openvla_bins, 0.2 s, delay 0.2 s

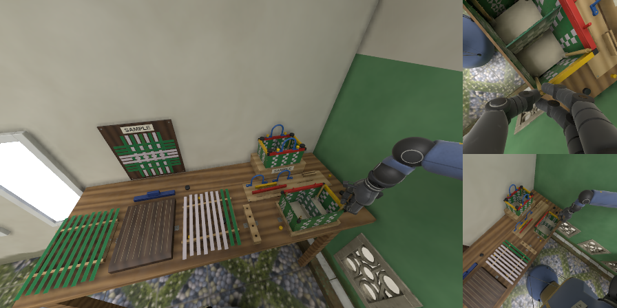R 541 239 720, 3 67 75, 47 -67 58, 0, tips 0 -9 176, 15 12 178, -15 2 174. Base. Camera 827, -1 -76 -64

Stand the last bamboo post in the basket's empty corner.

128 129 130 128 128 128 0 128 128 128 128 128 128 128 128 128 128 128 128
